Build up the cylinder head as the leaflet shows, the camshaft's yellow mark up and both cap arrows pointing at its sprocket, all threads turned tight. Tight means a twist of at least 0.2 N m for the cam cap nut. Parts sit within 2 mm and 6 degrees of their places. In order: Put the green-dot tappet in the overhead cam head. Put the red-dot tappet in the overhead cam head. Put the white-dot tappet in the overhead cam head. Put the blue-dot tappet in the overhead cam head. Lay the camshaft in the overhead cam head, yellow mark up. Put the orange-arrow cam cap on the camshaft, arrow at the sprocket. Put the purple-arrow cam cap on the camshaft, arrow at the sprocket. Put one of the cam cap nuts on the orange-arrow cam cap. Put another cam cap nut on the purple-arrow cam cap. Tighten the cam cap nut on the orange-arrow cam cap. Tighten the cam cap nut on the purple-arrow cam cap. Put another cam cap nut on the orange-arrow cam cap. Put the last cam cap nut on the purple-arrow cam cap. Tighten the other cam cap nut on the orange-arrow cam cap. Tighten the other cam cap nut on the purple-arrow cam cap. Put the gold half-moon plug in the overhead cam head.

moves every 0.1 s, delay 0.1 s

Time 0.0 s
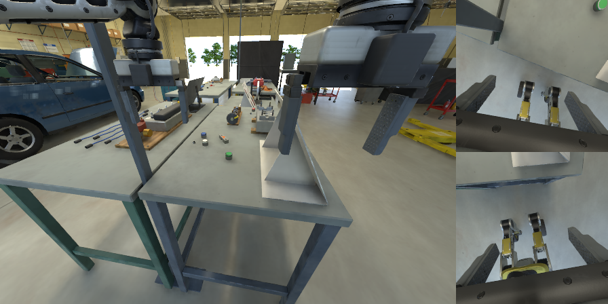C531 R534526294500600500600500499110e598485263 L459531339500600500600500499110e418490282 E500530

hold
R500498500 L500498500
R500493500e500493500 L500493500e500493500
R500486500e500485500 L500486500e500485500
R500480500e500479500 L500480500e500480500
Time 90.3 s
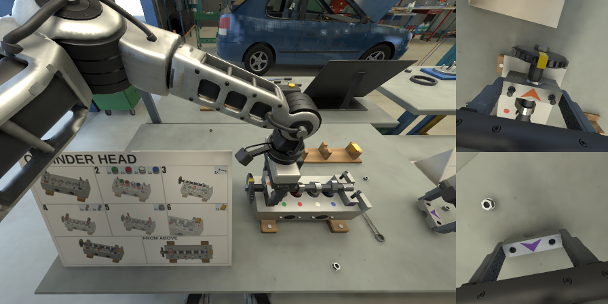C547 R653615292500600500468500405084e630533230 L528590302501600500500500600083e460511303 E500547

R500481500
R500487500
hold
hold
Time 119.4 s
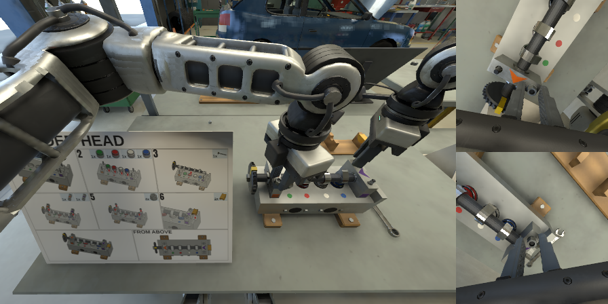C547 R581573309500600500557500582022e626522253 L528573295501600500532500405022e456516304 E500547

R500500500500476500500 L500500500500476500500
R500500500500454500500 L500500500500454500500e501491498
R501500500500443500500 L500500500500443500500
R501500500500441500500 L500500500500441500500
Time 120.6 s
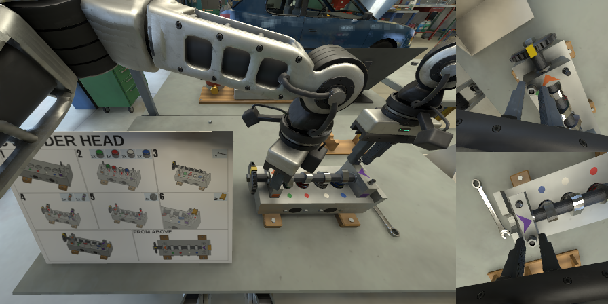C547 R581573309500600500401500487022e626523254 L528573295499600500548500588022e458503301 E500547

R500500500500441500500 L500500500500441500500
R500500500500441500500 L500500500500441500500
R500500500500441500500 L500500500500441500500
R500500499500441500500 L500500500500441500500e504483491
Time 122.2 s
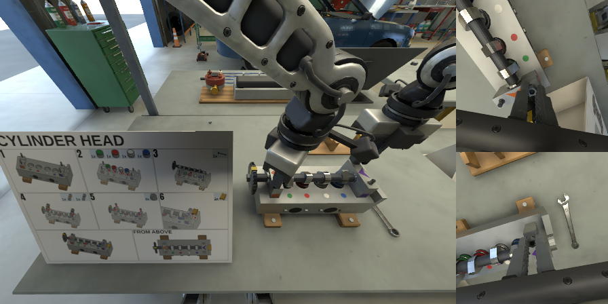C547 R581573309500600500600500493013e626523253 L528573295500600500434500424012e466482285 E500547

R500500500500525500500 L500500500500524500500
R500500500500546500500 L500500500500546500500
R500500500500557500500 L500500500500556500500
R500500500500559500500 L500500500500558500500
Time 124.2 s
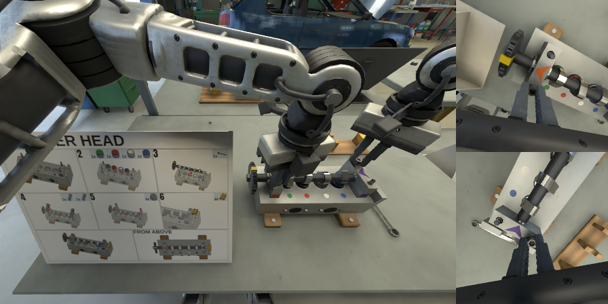C547 R581573309500600500445500583012e626522253 L528573295500600501600500503012e457510303 E500547

R500501500500560500500 L500500500500558500500
R500501500500559500500 L500500500500558500500
R500501500500559500500 L500500500500558500500e500505501
R500501500500556501500 L500500500500558500500
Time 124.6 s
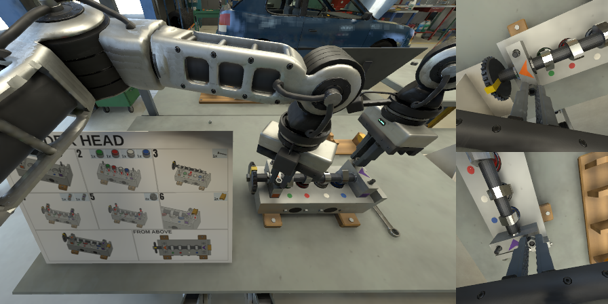C547 R581573309500600500529500596012e626522253 L528573295500600500568500426012e457514304 E500547

R500501500500536501500 L500500500500559500500
L500500500500555500500
L500500500500534500500
L500500500500513500500
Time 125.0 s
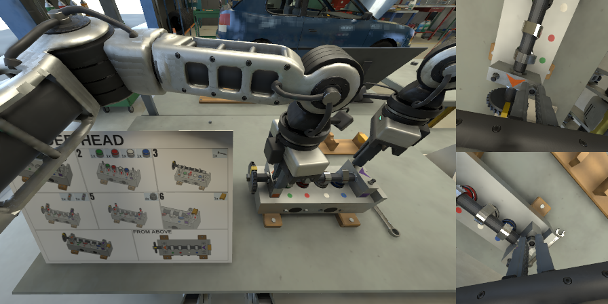C547 R581573309500600500557500582012e626522253 L528573295501600500502500400012e456517305 E500547

hold
hold
R500500500500500500510 L500500500500499500510
hold
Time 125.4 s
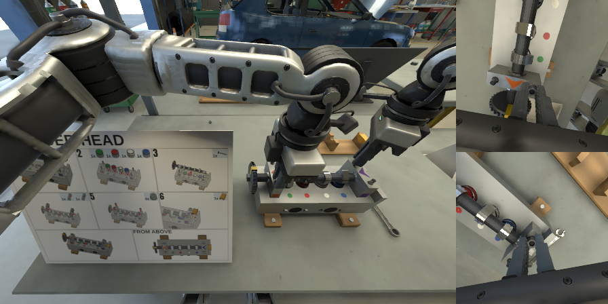C547 R581573309500600500557500582013e626522253 L528573295501600500500500400014e456517305 E500547

hold
hold
R500500500500496500500 L500500500500496500500
R500500500500476500500 L500500500500476500500
R500500500500454500500 L500500500500454500500
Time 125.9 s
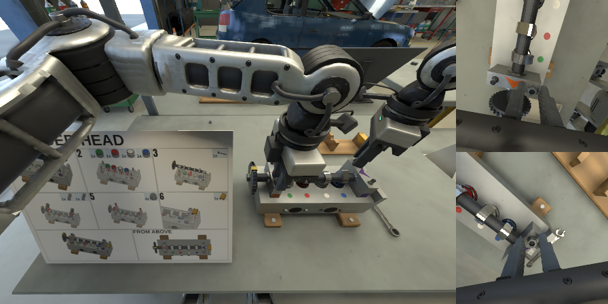C547 R581573309500600500552500585022e626522253 L528573295501600500507500400022e456516304 E500547

R500500501500443500500e500497500 L500499500500443500500
R500500500500441500500 L500500500500441500500
R500499500500440500500 L500500500500441500500
R500500500500440500500 L500500500500441500500e502489497
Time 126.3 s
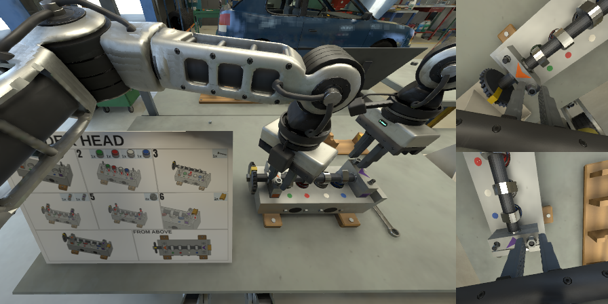C547 R581573309500600500483500599022e626522253 L528573295500600501571500429022e457514304 E500547

R500500500500441500500 L501500500500441500500
R500500500501441500500 L500500500500441500500
R500500500500440500500 L500500500500440500500
R500500500500440500500e499498501 L500500500500440500500
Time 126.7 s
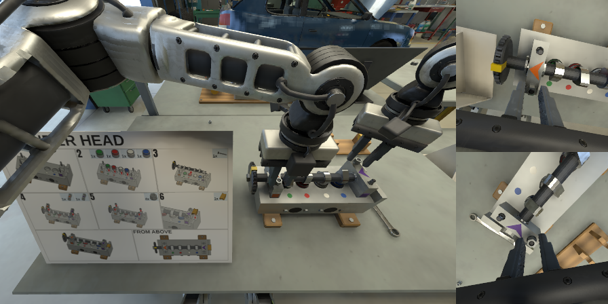C547 R581573309500600500409500541022e626523254 L528573295499600501598500519022e457509303 E500547

R500500500500441500500 L500500500500441499500e501487496
R500500500500441500500 L500500500500441499500
R500500500500441500500 L500499500500441500500
R500500500500441500500 L500500500500441500500
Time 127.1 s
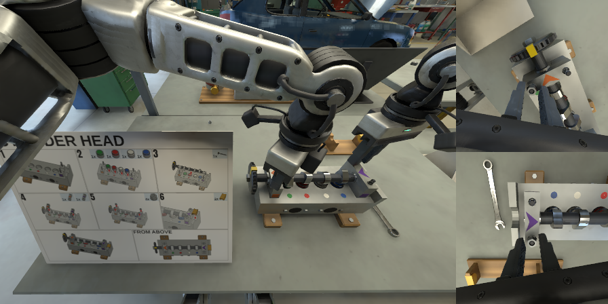C547 R581573309500600500406500466022e626522254 L528573295500600500558500582022e458505301 E500547

R500500500500441501500 L500500500500441500500
R500500500500440500500 L500500499500441500500e502485493
R500500500500440500500 L500500500500440500500
R500500500500441500500e501498498 L500500500500440500500
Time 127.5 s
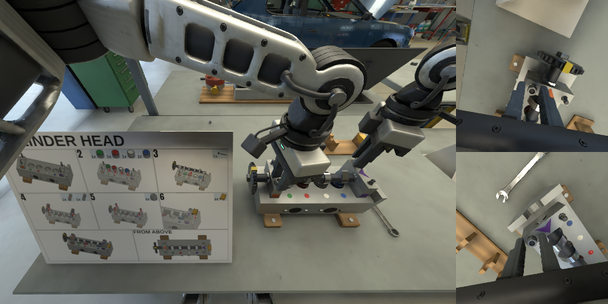C547 R581573309500600500476500403022e626523254 L528573295500600500464500593022e459498298 E500547

R500500500500441500500 L500500500500441500500
R500500500500441500500 L500500500500441500500
R500501500500441500500 L500500500500441500500e506481487
R500500500500440500500 L500500500500441500500
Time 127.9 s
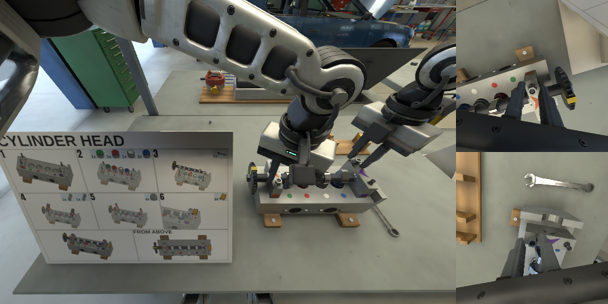C547 R581573309500600500549500413022e626523254 L528573295500600499409500542022e461493295 E500547

R500500500500440500500 L500499499500441500500
R500500500500445500478e500497499 L500500500500445500478
R500500500500465500500 L500500500500465500500
R500499500 L500500500500487500500
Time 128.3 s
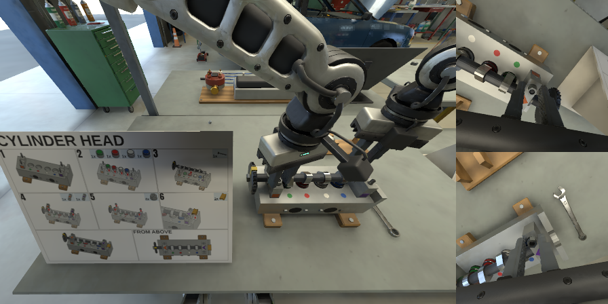C547 R581573309500600500599500487013e626523253 L528573295500600500411500454012e464485289 E500547

L500500500500498500500
R500499500500504500500 L500500500500504500500
R500499500500524500500 L500500500500524500500
R500499500500546500500 L500500500500546500500
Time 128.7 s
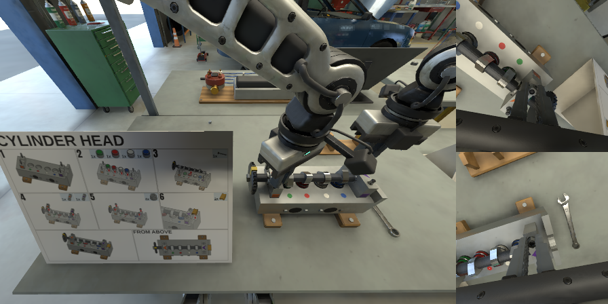C547 R581573309500600500599500490012e626523253 L528573295500600500413500451012e464485288 E500547

R500499500500557500500 L500500500500557500500
R500499500500559500500 L500500500500559500500
R500499500500559500500 L500500500500559500500
R500499500500559500500e500496499 L500500500500560500500
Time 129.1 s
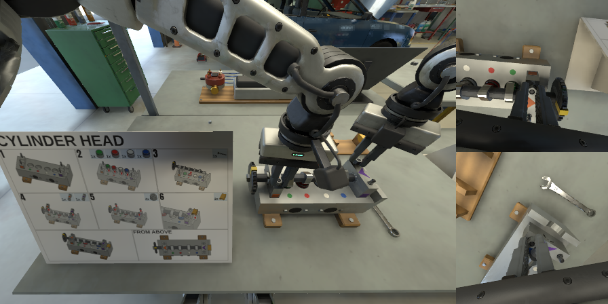C547 R581573309500600500557500418012e626524253 L528573295500600500406500535012e460493295 E500547

R500499500500560500500 L500500500500560500500
R500499500500560500500 L500500500500559500500
R500499500500559500500 L500500500500559500500
R500499500500559500500 L500500500499559500500e497512506
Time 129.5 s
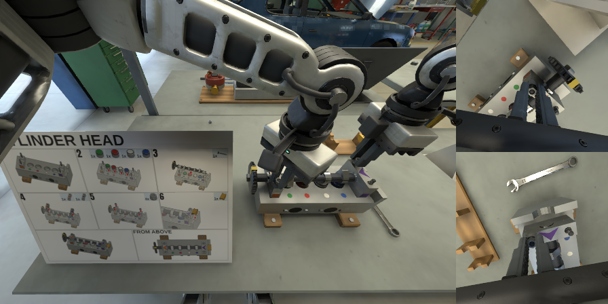C547 R581573309500600500473500404012e626523253 L528573295499600500467500594012e459500299 E500547

R500499500500560500500 L500500500499559500500
R500499500500560500500 L500500500500559500500
R500499500500559500500 L500500500500559500500
R500499501500559500500e500498500 L500500500500559500500
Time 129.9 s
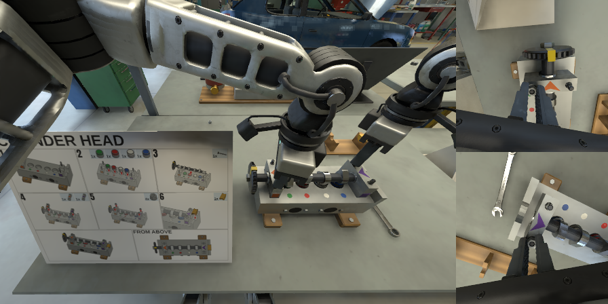C547 R581573309500600500414500449012e626523253 L528573295499600500541500591012e458504301 E500547

R500499501500559500500 L500500500500560500500
R500500501500560500500 L500500500500560500500
R500500501500560500500 L500500500500559500500
R500500500500559499500e499497501 L500500500499559500500
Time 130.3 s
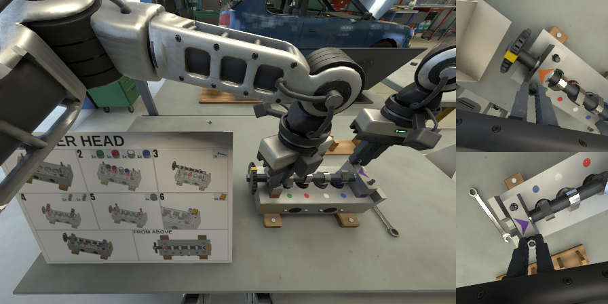C547 R581573309500600500410500543012e626523254 L528573295500600501599500517012e457511303 E500547

R500500500500559499500 L500500500500559500500
R500500500500559500500 L500500500500559500500e500505501
R500500500500560500500 L500500500500559500500
R500500500500560500500 L500500500500560500500
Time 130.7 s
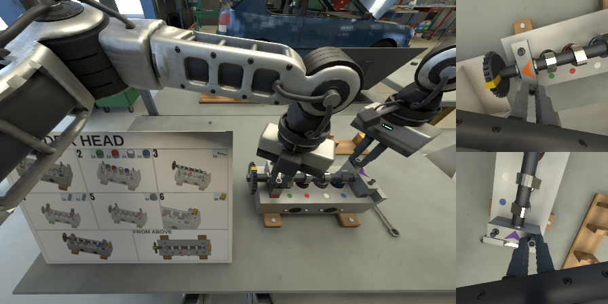C547 R581573309500600500464500593012e626522253 L528573295500600500583500444012e457513304 E500547

R500500500500559500500e500497499 L500500500500560500500
R500500500500555500500 L500500500500555500500
R500500500500535500500 L500500500500535500500
R500499500500513500500
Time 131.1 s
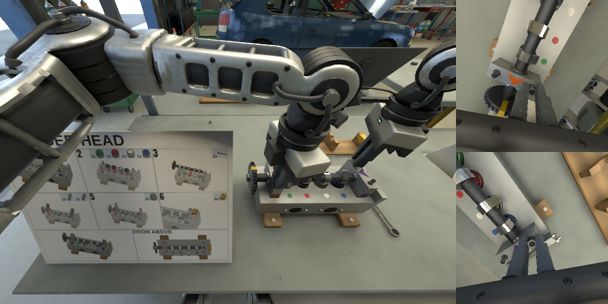C547 R581573309500600500547500588012e626522253 L528573295501600500512500401012e456517305 E500547

L500500500500502500500
hold
R500499500500500500500
hold
R500499500500500500510 L500500500500500500510
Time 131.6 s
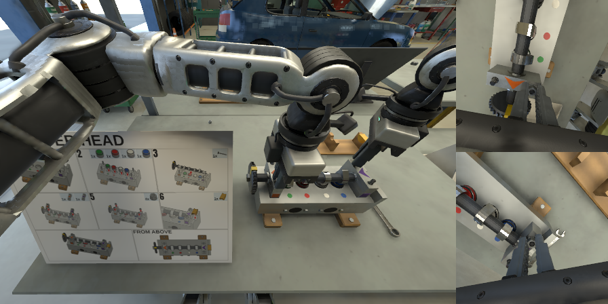C547 R581573309500600500557500582012e626522253 L528573295501600500501500400012e456517305 E500547

hold
R500500500
hold
R500500500500487500500 L500500500500487500500
R500500500500464500500 L500500500500464500500
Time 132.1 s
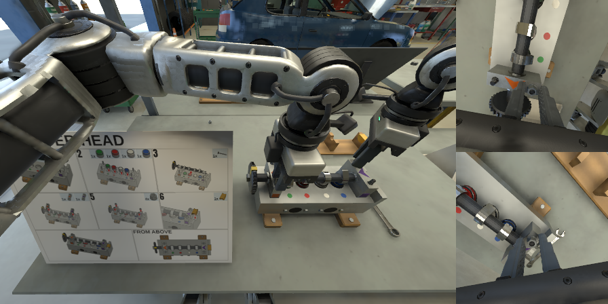C547 R581573309500600500555500583022e626522253 L528573295501600500503500400022e456517305 E500547

R500500500500447500500 L500500500500447500500
R500500500500442500500 L500500500500441500500
R500500500500441500500 L500499500500441500500e503488497
R501500500500440500500e499498501 L500499500500441500500
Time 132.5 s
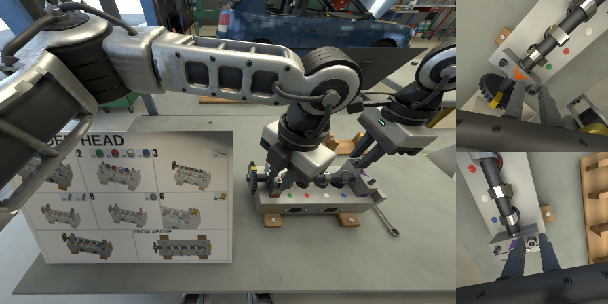C547 R581573309500600500483500599022e626523253 L528573295501600500571500429022e457513304 E500547

R500500500500440500500 L500500500500441500500
R500500500500441500500 L500500500500440500500
R500500500500441500500 L500500500500440500500
R500500500500441500500 L500500500500441500500
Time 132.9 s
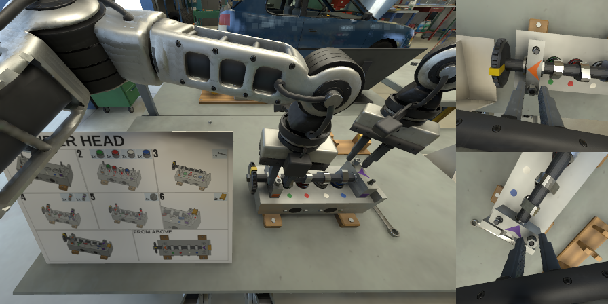C547 R581573309500600500414500550022e626523254 L528573295500600501600500509022e457509303 E500547

R500500500501441500500e499498500 L500500500500441500500
R500500499500440500500 L500500500500441500500
R500500500500440500500 L500500500500441500500
R500500500500441500500 L500500500500441499500e501486495
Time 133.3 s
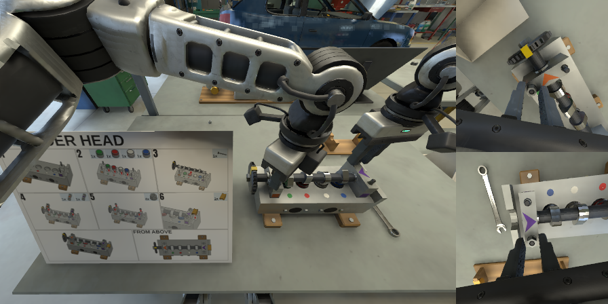C547 R581573309500600500403500477022e626522254 L528573295499600500566500575022e458506302 E500547

R500500500500441500500 L500500500500440500500
R500500500500441500500 L500499499500440500500
R500500500500441500500 L500500500500441500500
R500500500500440500500e500498499 L500500500500441500500
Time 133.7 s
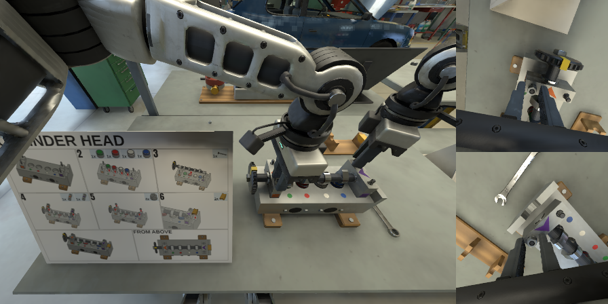C547 R581573309500600500465500406022e626523254 L528573295500600500474500597022e459500299 E500547

R500500500500440500500 L500500500500441500500
R500500500500441500500 L500500500500441500500e505482490
R500500500499441500500 L500500500500441500500
R500500500500441500500 L500499500500441500500
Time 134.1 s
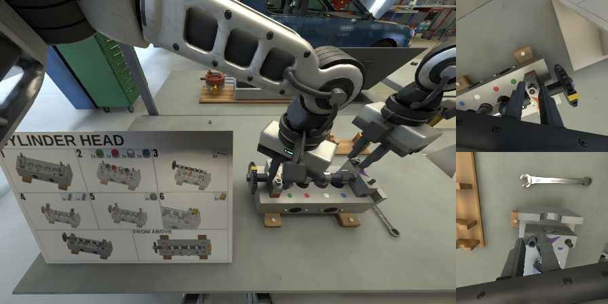C547 R581573309500600500549500413022e626523254 L528573295500600499409500542022e461493295 E500547

R500500500500441500500 L500500499500441500500
R500500500500440500500 L500500500500441500500
R500500500500453500478 L500500500500453500478
R500500500500477500500 L500500500500476500500
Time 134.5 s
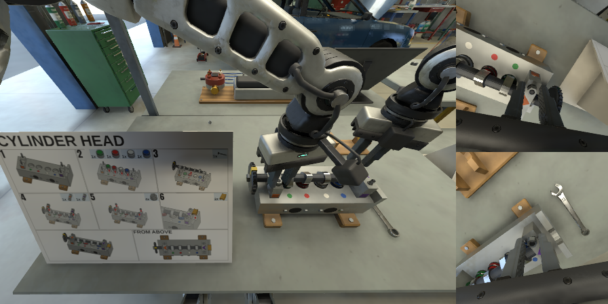C547 R581573309500600500598500481022e626524254 L528573295500600500409500460020e463486290 E500547

hold
hold
R500500500500513500500 L500500500500514500500
R500500500500536500500e500496499 L500500500500537500500
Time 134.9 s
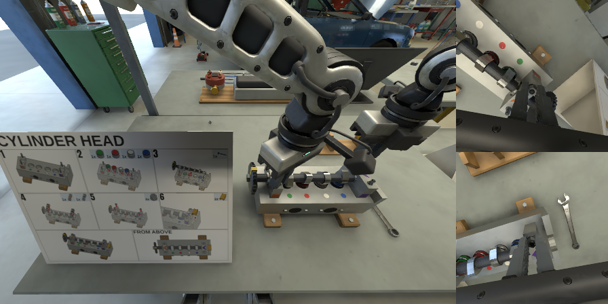C547 R581573309500600500599500490013e626524253 L528573295500600500413500451012e463487290 E500547

R500500500500553500500 L500500500500553500500
R500500500500559500500 L500500500500558500500
R500500500500559500500 L500500500500559500500
R500500500500559500500 L500500500500560500500
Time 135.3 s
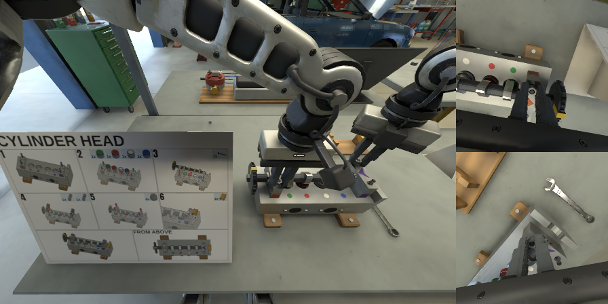C547 R581573309500600500573500432013e626523253 L528573295500600500401500514012e461492294 E500547

R500500500500560500500 L500500500500560500500
R500500500500560500500e500497500 L500500500500559500500e497513507
R500500500500559500500 L500500500500559500500
R500500500500559500500 L500500500500559500500
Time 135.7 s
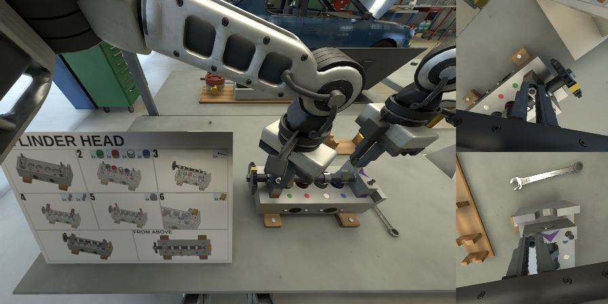C547 R581573309500600500495500400013e626523253 L528573295500600500447500585012e459498298 E500547

R500500500500559500500 L500500500500559500500
R500500500500560500500 L500500500500559500500
R500500500500560500500e500497499 L500500500500560500500
R500500500500559500500 L500500500500560500500
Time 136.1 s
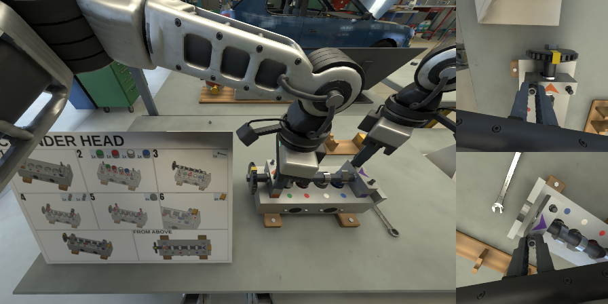C547 R581573309500600500420500440013e626523254 L528573295500600500531500595012e458504301 E500547

R500500500500559500500 L500500500500559500500
R500500500500560500500 L500500500500559501500e499509503
R500500500500560500500 L500500500500559501500
R500500500500559500500 L500500500500559500500
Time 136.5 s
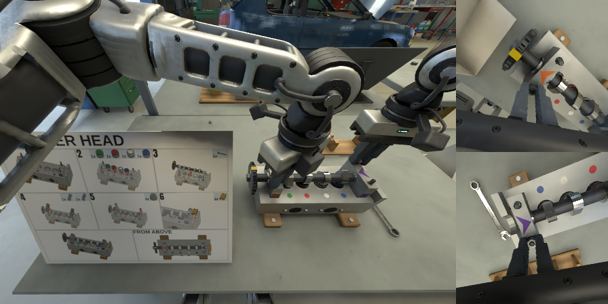C547 R581573309500600500403500523013e626523253 L528573295500600501593500537012e457509303 E500547

R500500500500559500500 L500500500500560500500
R500500500500559500500e500497499 L500500500500560500500
R500500500500559500500 L500500500500559500500
R500500500500560500500 L500500500500559500500
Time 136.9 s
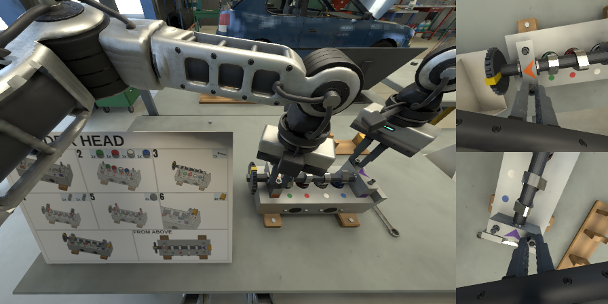C547 R581573309500600500455500589013e626522253 L528573295500600501588500453012e457514304 E500547

R500500500500560500500 L500500500500560501500e500505501
R500500500499559500500 L500500500500560501500
R500500500500546500500 L500500500500546500500
R500500500500523500500 L500500500500523500500
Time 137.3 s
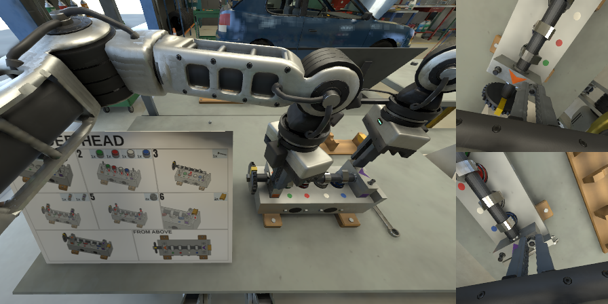C547 R581573309500600500539500592013e626522253 L528574295500600500520500402012e457517305 E500547

hold
R500500500500501500500
hold
hold
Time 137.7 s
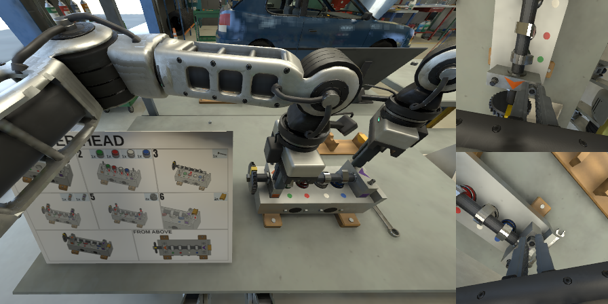C547 R581573309500600500557500582013e626522253 L528574295500600500500500400012e457518305 E500547

R500500500500500500510 L500500500500500500510
hold
hold
hold
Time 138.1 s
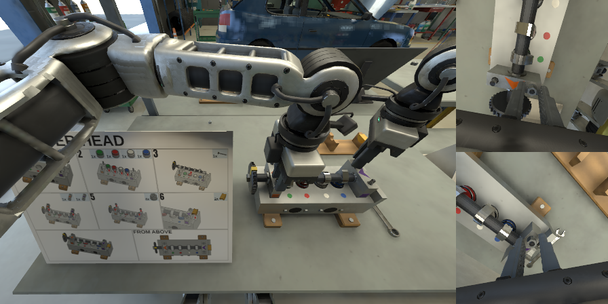C547 R581573309500600500557500582023e626522253 L528574295500600500500500400022e457518305 E500547

R500500500500487500500 L500500500500487500500
R500500500500463500500 L500500500500464500500
R500500500500447500500e499498501 L500500500500447500500
R500500500500442500500 L500500500500441500500
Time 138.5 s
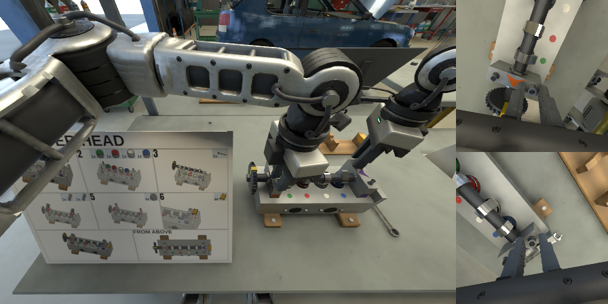C547 R581574309500600500526500597023e626522253 L528574295500600500534500406022e457516304 E500547

R500499500500441500500 L500500500500441500500
R500500500500440500500 L500500500500441500500e502488497
R500500500500440500500 L500500500500440500500
R500500500500441500500 L500499500500440500500
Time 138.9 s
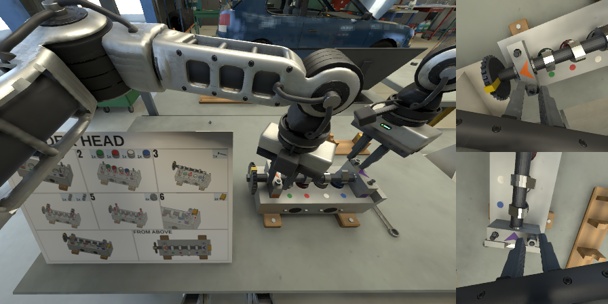C547 R581573309500600500443500582023e626523253 L528574295500600501594500465022e457512303 E500547

R500500500500441500500e499498501 L500500500500441500500
R500500500500441500500 L500500500500441500500
R500500500500440500500 L500500500500441500500
R500500500500440500500 L500500500500441500500
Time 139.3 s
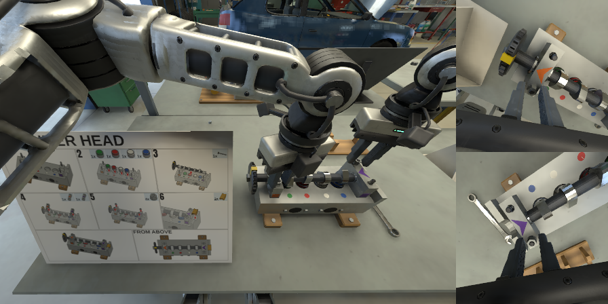C547 R581573309500600500402500520023e626522254 L528573295499600500592501540022e457509303 E500547

R500500500500441500500 L500500500500441500500
R500500500500441500500e500498499 L500499500501440500500e501486495
R501500500500441500500 L500500500500440500500
R500500500500440500500 L500500500500441499500
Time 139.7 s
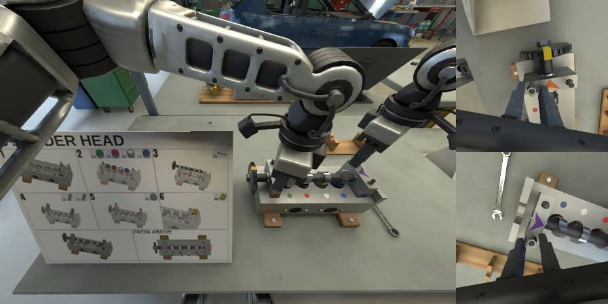C547 R581573309500600500422500438023e626523254 L528573295499600500528500596022e458504301 E500547

R500501500500441500500 L500500500500441500500
R500500500500441501500 L500500500500441500500e504483492
R500500500500441500500 L501500500500441500500
R500500500500440500500 L500500500500441500500
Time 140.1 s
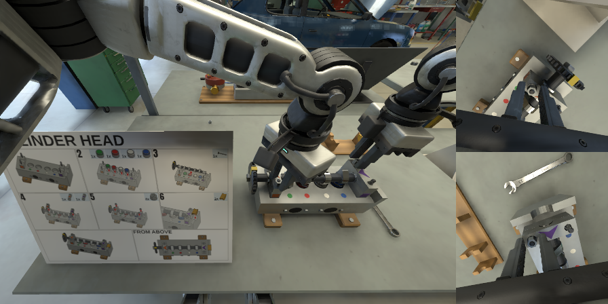C547 R581574309500600500508500400023e626523253 L528574295500600500436500577022e460497297 E500547

R500500500500440500500e500497499 L500500500500441500500
R501500500500441500500 L500500500500441500500
R500499500500441500500 L500500499500440500500
R500500500500441500500 L500500500500440500500
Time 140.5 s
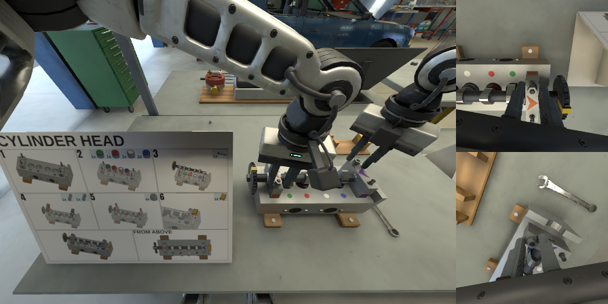C547 R581574309500600500575500434023e626523253 L528574295500600499401500512022e461492295 E500547

R500500500500454500478 L500499500500454500478
R500500500500477500500 L500499500500477500500
hold
hold
